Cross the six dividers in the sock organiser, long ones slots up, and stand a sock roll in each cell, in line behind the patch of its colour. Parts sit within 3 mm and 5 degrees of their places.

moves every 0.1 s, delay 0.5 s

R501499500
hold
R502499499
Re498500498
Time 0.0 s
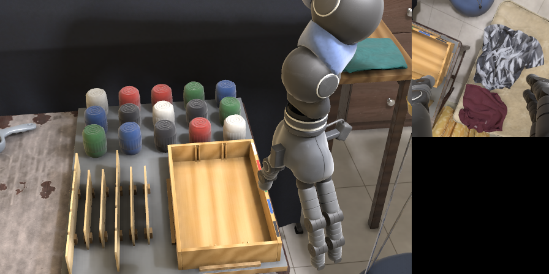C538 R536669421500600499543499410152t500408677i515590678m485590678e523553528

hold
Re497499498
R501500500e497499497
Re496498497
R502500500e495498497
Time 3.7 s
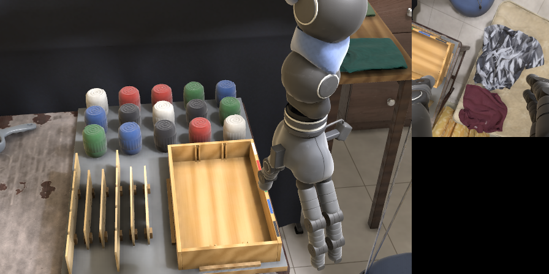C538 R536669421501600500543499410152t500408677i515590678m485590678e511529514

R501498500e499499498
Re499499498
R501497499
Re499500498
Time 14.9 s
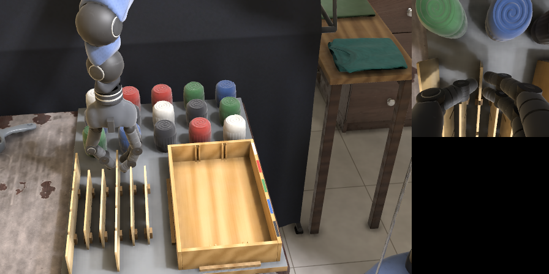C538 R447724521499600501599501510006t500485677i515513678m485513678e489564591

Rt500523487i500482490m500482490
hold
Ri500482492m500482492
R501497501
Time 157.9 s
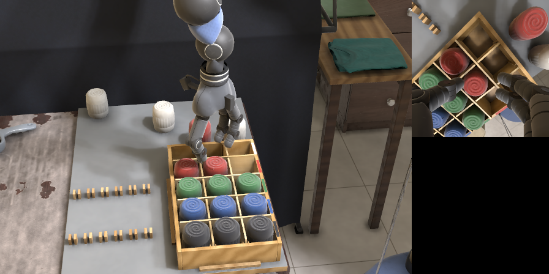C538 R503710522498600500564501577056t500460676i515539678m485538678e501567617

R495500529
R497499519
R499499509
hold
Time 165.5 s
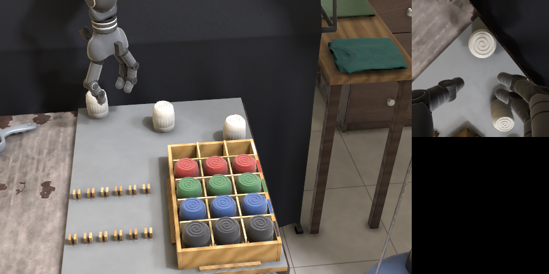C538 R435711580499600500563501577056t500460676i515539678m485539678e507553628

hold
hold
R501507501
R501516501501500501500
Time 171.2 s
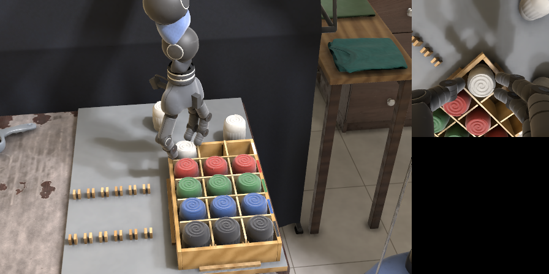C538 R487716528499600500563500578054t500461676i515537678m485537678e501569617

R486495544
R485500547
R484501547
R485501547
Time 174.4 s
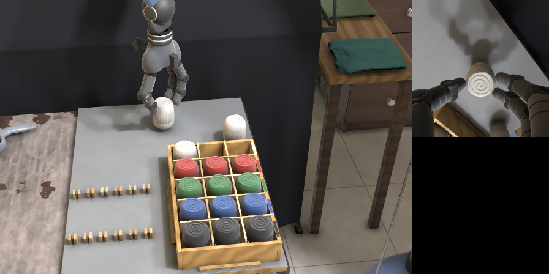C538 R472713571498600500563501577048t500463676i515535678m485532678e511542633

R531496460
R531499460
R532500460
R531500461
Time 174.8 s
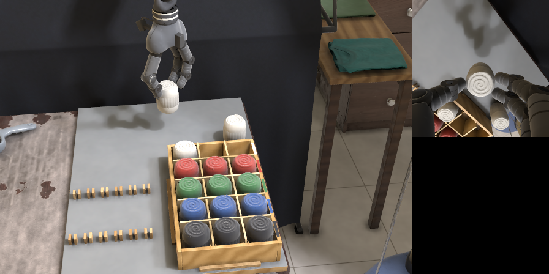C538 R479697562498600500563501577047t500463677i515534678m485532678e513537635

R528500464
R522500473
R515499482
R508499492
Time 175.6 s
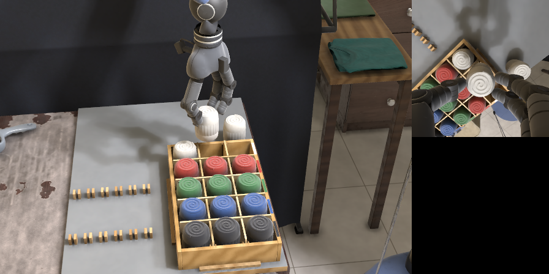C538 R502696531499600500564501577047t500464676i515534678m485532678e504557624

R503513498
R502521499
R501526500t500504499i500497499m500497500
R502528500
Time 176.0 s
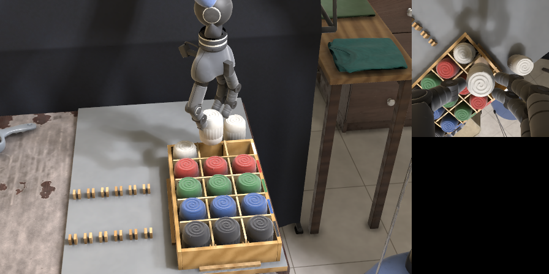C538 R503697529499600500564501577046t500464676i515534678m485532678e504558624

R502526500
R502519500
R501510501t500503500
R501504501t500501500i500499500m500499500
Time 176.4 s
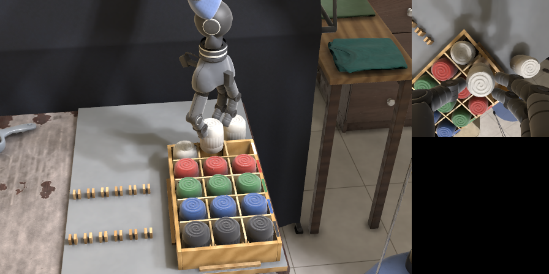C538 R504706529499600500563500578046t500464676i515534678m485531678e503564621

R502501500t500499500i500501500m500501500
Rt500498500i500503500m500503500
Rt500497500i500504500m500504500
Rt500496500i500504500m500506500
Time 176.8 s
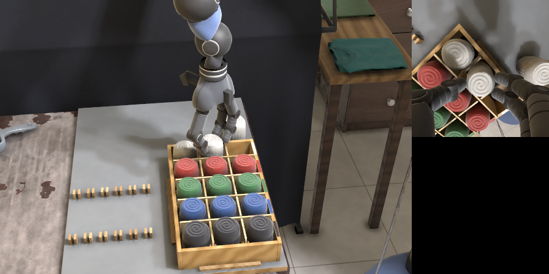C538 R504715529499600501563500578046t500464676i515533678m485531678e502569619

Rt500498500i500503500m500506500
Rt500499500i500502500m500504500
R500499502500501500500
R499499503t500504500i500496500m500495500
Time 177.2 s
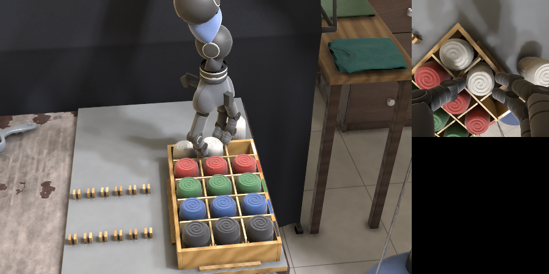C538 R504716529499600500563500578050t500462677i515536678m485534678e502569619

Rt500505500i500495500
Rt500505500i500495500m500495500
Rt500505500i500495500m500495500
Rt500505500i500495500m500495500
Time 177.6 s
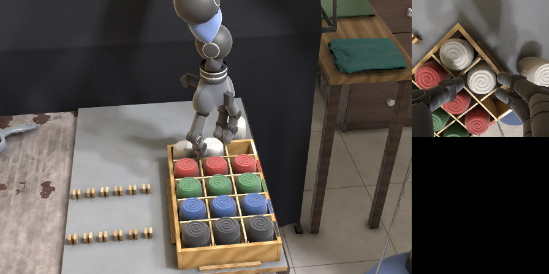C538 R504716529499600500563500577056t500460676i515538678m485539678e502569619

Rt500505500i500495500m500495500
Rt500501500i500499500m500499500
Rt500504499i500498499m500497499
Rt500505499i500497499m500496499
Rt500506499i500495499m500495499
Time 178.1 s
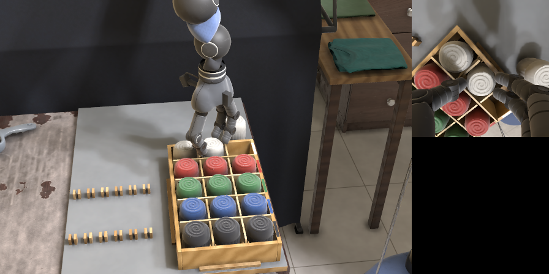C538 R503716530499600500563500577043t500467677i515532678m485532679e503569620

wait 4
R502498499
hold
R502499498t500504499i500497499m500496499
Rt500501500i500499500m500499500
Rt500499500i500501500m500501500
Rt500498500i500503500m500503500
Rt500496500i500504500m500504500
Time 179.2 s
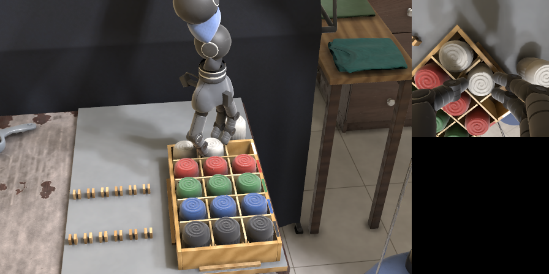C538 R503716529499600500564500577041t500468677i515530678m485531678e503569620

Rt500495500i500505500m500505500
Rt500494500i500506500m500506500
hold
hold
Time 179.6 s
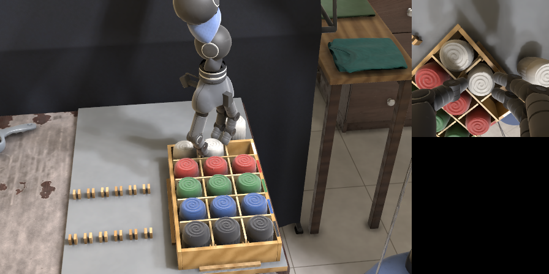C538 R503716529499600500564500577044t500466677i515532678m485533679e502569619

hold
hold
hold
R502490501
R503482503
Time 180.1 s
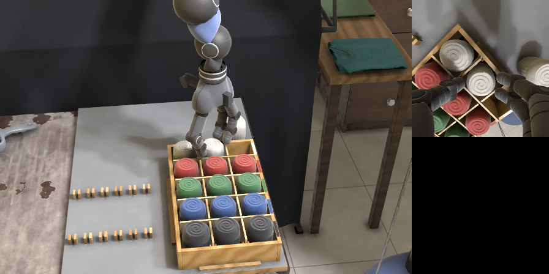C538 R503716529499600500563500577057t500460677i515539678m485539679e502569619

R509483515
R516489528
R521495536
R522499537
R521501536
R518502532
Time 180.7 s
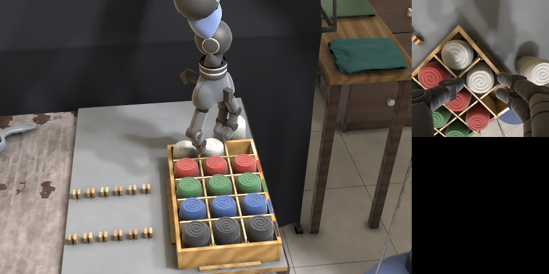C538 R504712530499600500564501577057t500460677i515539678m485539679e503564622

R514501525
R510500516
R506499508
hold
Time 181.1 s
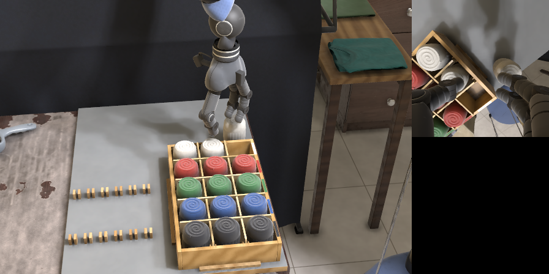C538 R513711546498600501563501577057t500460677i515539678m485539679e507552629

hold
R501499500
R501500500
R501507501
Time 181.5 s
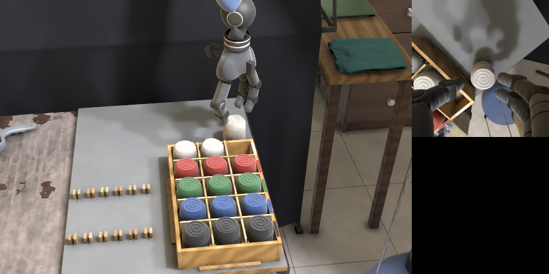C538 R518712555499600500563501577057t500460677i515539678m485539679e509546631

R500515501
R500516500
R500511500t500505500i500496500m500495500
R501505500t500506500i500495500m500494500
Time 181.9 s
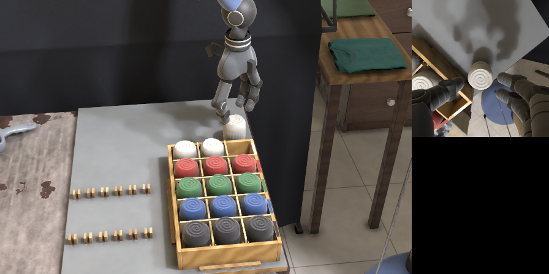C538 R518712555499600500563500577057t500460677i515539678m485539679e509546631

R502501500i500495500
Rt500506500i500495500m500499500
Rt500501499i500495500
Rt500502499i500499500m500498499
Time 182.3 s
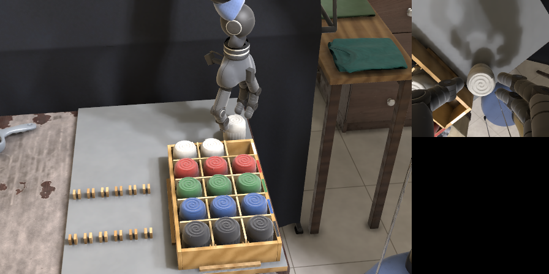C538 R517718556499600500563500577056t500460677i515538678m485539679e508551629

Rt500505499i500497499m500495499
Rt500506499i500498499
R501495500
R502490500
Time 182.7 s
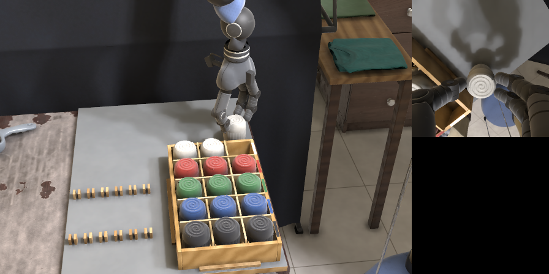C538 R517719555499600500563501577048t500465677i515534678m485536679e508551629

R502483500i500497499
R502475500e506484508
R502466495
R502462486
R503468475
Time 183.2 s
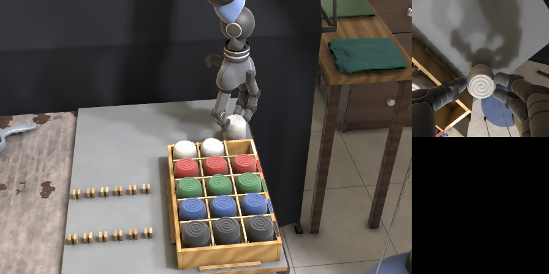C538 R517718556499600500563501577046t500465677i515534678m485535678e508550630

R504478463
R505489459
R504497462500499500500
R504501471
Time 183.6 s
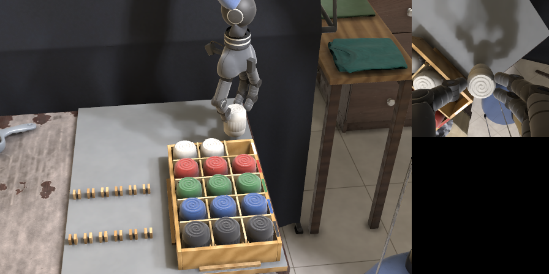C538 R518706554498600500563501577046t500466677i515533678m485534678e510543632

R503502480
R503500490
hold
hold
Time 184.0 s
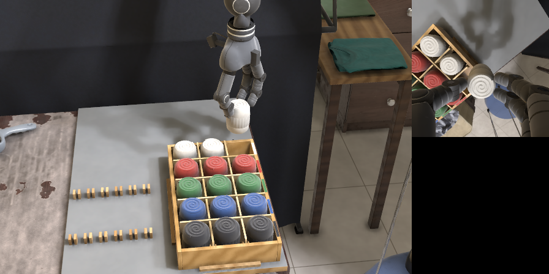C538 R519698538499600500563501577045t500466677i515533678m485534678e506553627

hold
R501506499
R501513498
R501518499
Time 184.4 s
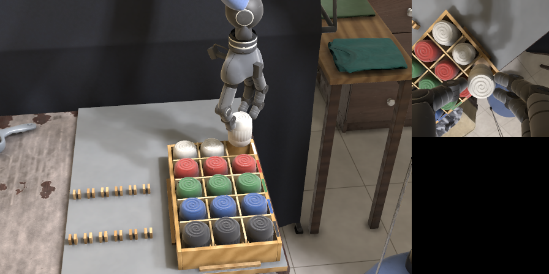C538 R519699531499600500563501578045t500466677i515533678m485534678e504559624

R500521500
R501522500500501500500
R502521501
R502516500
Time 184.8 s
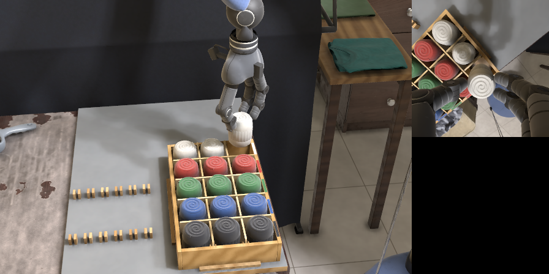C538 R520701531499600500563501578045t500466677i515533678m485534678e504561623

R501510500t500503499i500498500
R501505500t500501500i500499500m500499500
R502501500t500499500i500501500m500501500
R502499500t500498500i500502500m500502500
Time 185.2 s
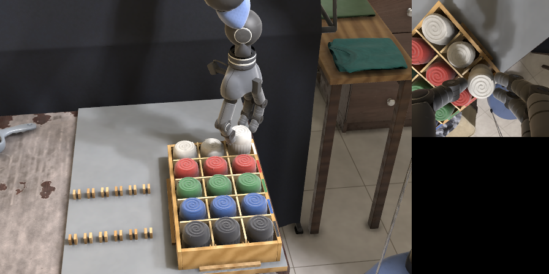C538 R519711531499600500564500577045t500466677i515533678m485534678e503567621

Rt500496500i500504500m500504500
Rt500494500i500505500m500505500
Rm500503500
hold
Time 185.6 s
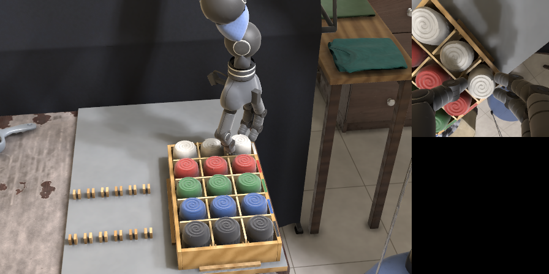C538 R519716531499600500564500577045t500466677i515533678m485534678e503569620

R501497500t500499500
R501488500
R501479497500499500500
R495481481500494500500
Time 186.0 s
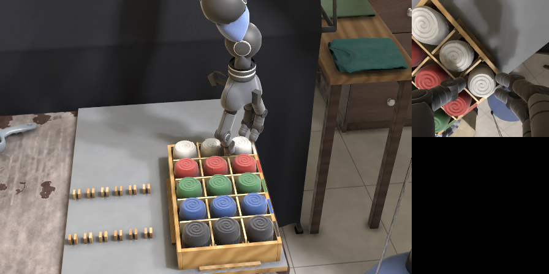C538 R519716531499600500564500577054t500461677i515537678m485538678e503569620

R489489465500488500500
R487496459501480500500
R487499461501474500500e490524473
R488499464501471501500e491521474
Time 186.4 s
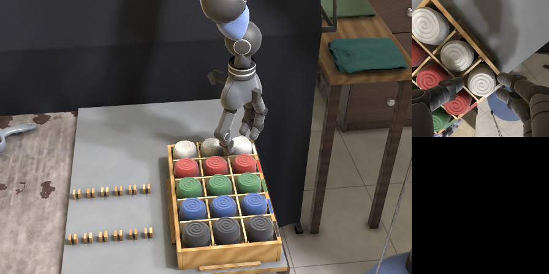C538 R519713531499600500563501577057t500460677i515538678m485539678e503567621

R489498465500471501500
R491499466500471500500
R490499466500470500500
R490499466500470501500
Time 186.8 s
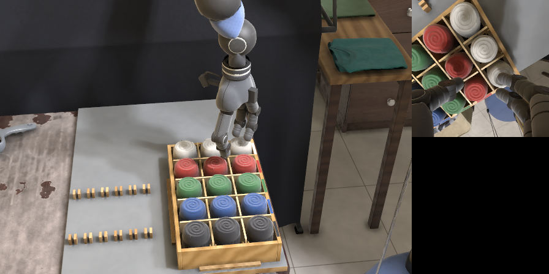C538 R514709516500600500543500590057t500460677i515539678m485539678e499577611

R489499465500471501500
R489499466501471501500
R489498466501471501500
R490498465500471501500
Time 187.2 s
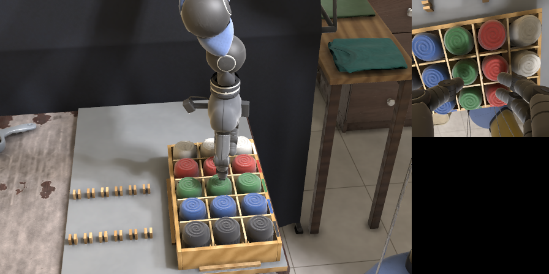C538 R509709501500600500499500600057t500460677i515539678m485539678e496587599

R490499465500471501500
R489499463500474501500
R488499462500478501500e495505465
R490498469500486501500e495500470
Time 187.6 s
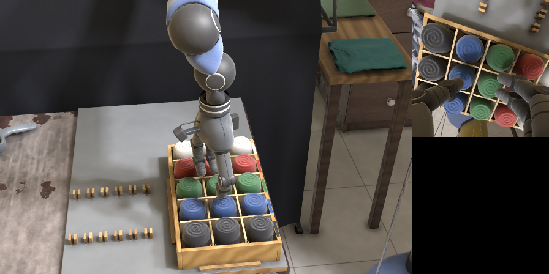C538 R503709485500600501455499589057t500460677i515539678m485539678e494594586

R494497478500494501500e495494478
R498498489e497495489
Re499498498
hold
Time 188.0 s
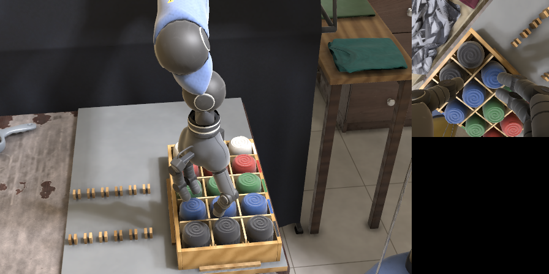C538 R498710469499600501423499563057t500460677i515539678m485539678e492598571

hold
R503506500499500499500e499497501
R504513500498501499500e498494502
R503513501e499497502
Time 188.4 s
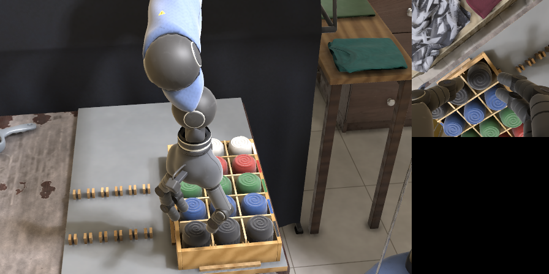C538 R495710461499600501417498556057t500460677i515539678m485539678e490596564

R502509501e501502502
R501504500
R501501500
hold
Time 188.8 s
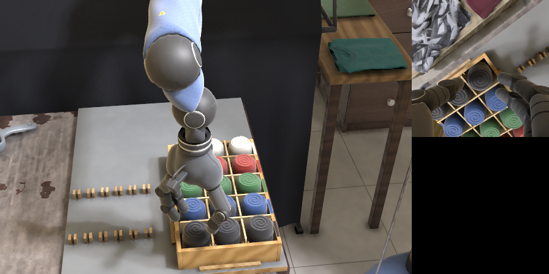C538 R495712461499600500417500556057t500460677i515539678m485539678e490595564

hold
Rt500504500i500496501m500495500
Rt500505500
Rt500505500i500495500m500494500
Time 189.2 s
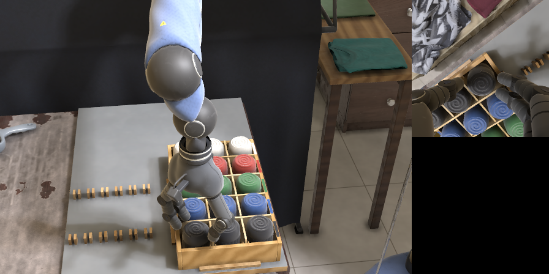C538 R495716461499600499418500557057t500460677i515539678m485539678e490596564

Rt500505500i500494500m500494500
Rt500505500i500494500m500494500
Rt500505500i500495500m500494500
Rt500501500i500499500m500499500
Rt500504499i500497499m500497499
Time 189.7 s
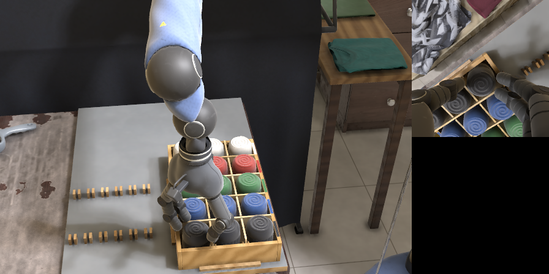C538 R495716461499600499418500557050t500463677i515536679m485535678e490596564

Rt500506498i500496498m500496498
hold
Rt500506498i500495499m500495499
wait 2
R501498501
R500498502
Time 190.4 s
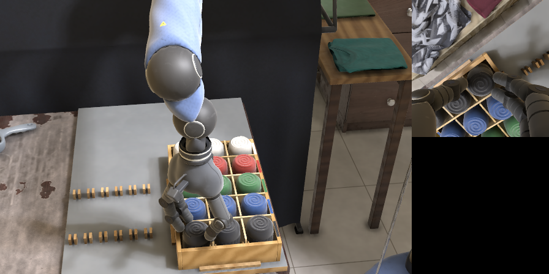C538 R495716461499600499418500557041t500467677i515531678m485531678e490596564

hold
Rt500504499i500497499m500497499
R501498501t500501500i500499500m500499500
Rt500499500i500501500m500501500
